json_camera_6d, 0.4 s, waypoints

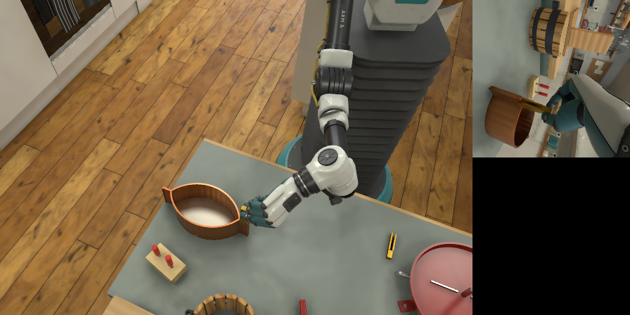R 25 123 902, -80 7 59, -32 78 -53, 1, tips 17 35 125, 16 58 126, 7 45 65, -10 43 58, -21 41 52. Base. Camera 940, 0 -58 -81
{"arm": {"position": [0.025, 0.123, 0.902], "rotation": [0.498, 0.620, 0.606, -0.325, 0.782, -0.533], "gripper": 0.001, "thumb": [0.017, 0.035, 0.125], "index": [0.016, 0.058, 0.126], "middle": [0.007, 0.045, 0.065], "ring": [-0.010, 0.043, 0.058], "little": [-0.021, 0.041, 0.052]}, "base": [0.000, 0.000, 0.000]}

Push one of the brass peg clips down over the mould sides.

{"arm": {"position": [0.027, 0.140, 0.925], "rotation": [0.507, 0.617, 0.602, -0.325, 0.783, -0.530], "gripper": 0.001, "thumb": [0.016, 0.042, 0.123], "index": [0.017, 0.050, 0.123], "middle": [0.007, 0.045, 0.065], "ring": [-0.010, 0.043, 0.058], "little": [-0.021, 0.041, 0.052]}, "base": [0.000, 0.000, 0.000]}
